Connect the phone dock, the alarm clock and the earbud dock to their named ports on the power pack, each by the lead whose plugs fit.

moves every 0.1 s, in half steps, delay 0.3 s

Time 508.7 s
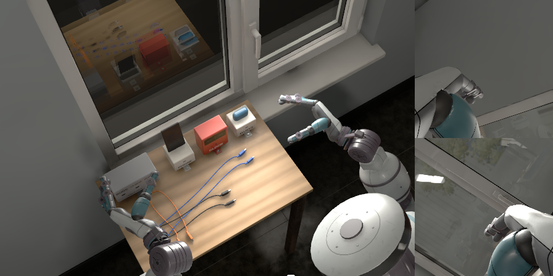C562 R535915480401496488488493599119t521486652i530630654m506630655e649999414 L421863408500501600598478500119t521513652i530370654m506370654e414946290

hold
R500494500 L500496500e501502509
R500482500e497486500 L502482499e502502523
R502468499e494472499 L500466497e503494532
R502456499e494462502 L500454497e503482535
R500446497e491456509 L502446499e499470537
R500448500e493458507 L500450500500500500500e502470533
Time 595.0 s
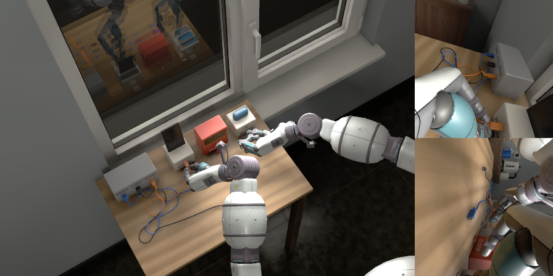C562 R503976498433549555433491426014t521534653i523583655m509554593e651926435 L452977466460566563573481566000t519452653i525431656m509444578e499967341

Lt502493499
Rt500503500i500499500 Lt502494499i501506498
R504496498497502498500t500504500i500496500 Lt502497499i500502499m500500503
R508494493491504495500t501506499i501495499m500500499 L501500498t502504499i500495499m500500507
R513490490482508491500t500501500i500499500m500501500 L502498497t502509500i499490500m500502510
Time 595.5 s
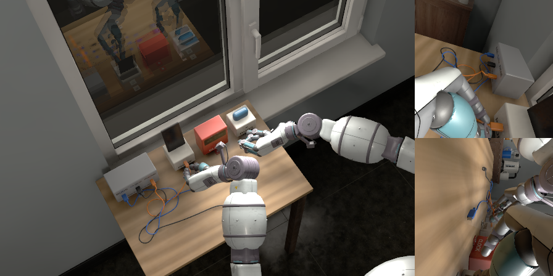C562 R503976498433550555433491426014t521534653i523583655m509554593e651926435 L452977466460566563573481566000t520453653i525432655m509445581e499968341

R517488485474512487500t500501500 L505494494t501509500i499490500m500500509
R521484486468514485500t501507498i501494499m500500499 L505484491m500501504
R522486485467514484500t499500500i500500501m500500501 L507476488m500499502
R522486485468512482500t500502500i500498500m499500500e502430520 L515468484499502504500
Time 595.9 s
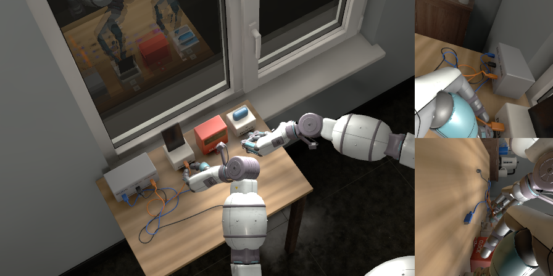C562 R505975496438558553429488431008t522538653i523579654m509554592e652921436 L452977466460566563573481566002t522458653i524426655m509446589e499968341

R522488485470512484500t499496501i499502501m500500501e499432517 L524466483498506509500
R521488486468514485500e499438514 L534474486498510516500i500501500
R521488486467514484500 L546486488497514523500e488514473
R521488486467512484500t500499500 L554496489496518528500e486518466
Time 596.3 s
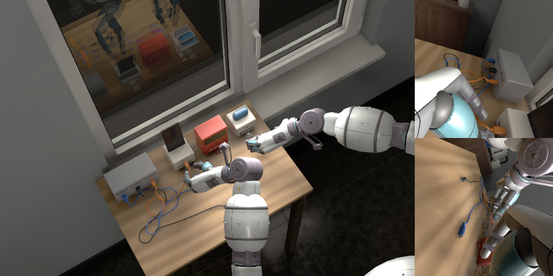C562 R511973492451576543421481442005t521540653i524578655m508554593e654907440 L455971463459566564574483565009t521463653i523421655m509446593e499969340

R521486486470512484500 L555496492496520530500e486516466
R521490486468514482500 L557500489496520530500t500499500e487516464
R520486488467514484500 L557498489498520532500e485512465
R521488486467514484500 L556498491498520532500e484510469
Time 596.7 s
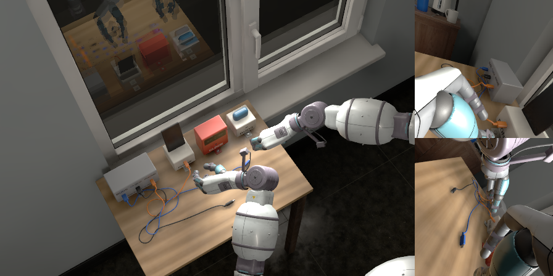C562 R516971488463589528413478456008t521538653i523578655m509554593e654895443 L465968460456560567583498556009t521463653i524422655m509446593e496971334

R521492489470514484500 L554500489496520530500e482508471
R515494491470516486500 L554498489496520530500e481504472
R507496491472518490500 L554496489496520530500e479502475
R499504492474524495500 L554498489496520530500e477502477
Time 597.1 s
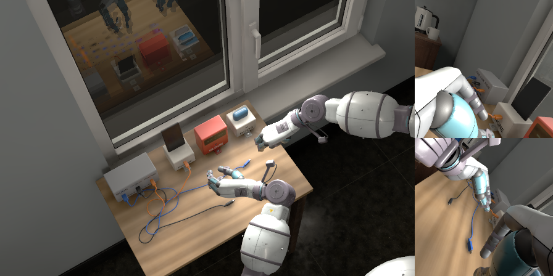C562 R521969484476597508406479471008t521538653i523578655m509554593e653887444 L477967458453551572588520543008t522462653i524422655m509446593e493974327

R491506495477528497500 L554498489496520530500e476500479
R484506498478530498500 L554496489498520529500e476496481
R482508496477530500500 L554496489498520529500e475494483
R484510495477530500500 L554498489498520532500e475492483
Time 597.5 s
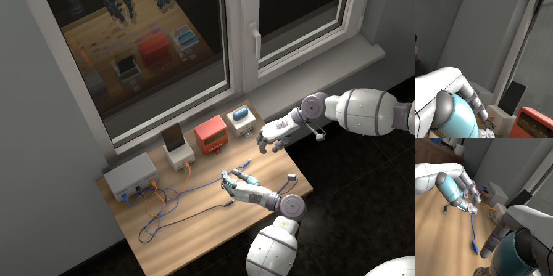C562 R523969482482598491402481491008t521538653i523578655m509554593e651884445 L489966456453542578586542529008t522462653i524422655m509446593e489975321

R484510495478530498500 L553498488498520532500e474492485
R482508496480530499500e497504500 L551498490498520529500e474490487
R484508495480530499500e500510500 L546498490496518528500
R487510494477530500500e494494501 L535498494497514520500
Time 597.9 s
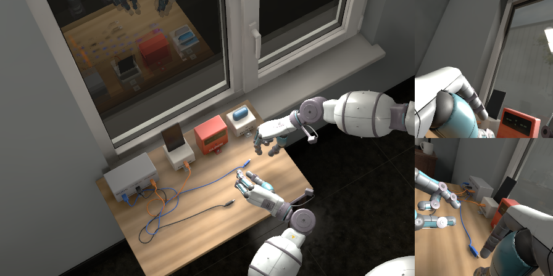C562 R518970480478595477404483520008t521538653i523578655m509554593e649882445 L503965453457532584576564515008t522462653i524422655m509446593e483973317

R485508496477530500500e492484501 L524498496500510513500
R485510496480532499500e490492503 L511500499
R485510496480532499500 L501500498499502502500
R484508495480530499500
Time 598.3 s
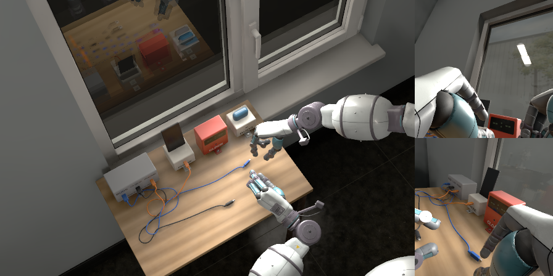C562 R515972479473591468410487541008t521538653i523578655m509554593e648882445 L511964452461528588567574506008t522462653i524422655m509446593e479972316

R487508494480526499500 L498500499500500500500
R490506497486520499500e486486502
R496506499491514498500e492492501
R498502499496508499500 L502500501
